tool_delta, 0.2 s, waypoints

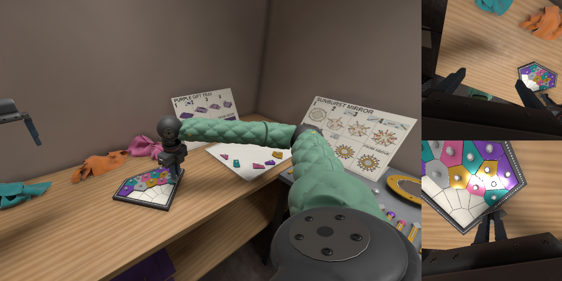R -140 481 571, 1 100 0, 59 0 81, 11. L -532 257 403, 0 100 0, 67 0 74, 110. Base. Camera 551, 0 49 87, 100 -1 0

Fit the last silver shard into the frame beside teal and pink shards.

R506471507501500495489 L500500500
